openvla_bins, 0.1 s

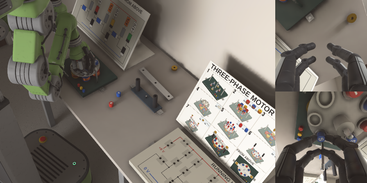R -223 -93 1604, 26 74 62, 49 -65 57, 14, tips 18 -15 146, 18 15 146, -18 5 143, -18 -7 143. L -372 -304 1739, 0 66 75, -100 3 -2, 24, tips 18 20 147, 18 -20 146, -18 -20 146, -18 20 146. Base. Camera 2005, 0 -66 -75

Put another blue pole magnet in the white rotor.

128 128 128 128 128 128 0 128 118 132 128 141 134 128 135 131 128 121 131 128 128 128 128 128 128 49 128 128 128 128 128 128 128 128 128 128 128 128 128 128 128
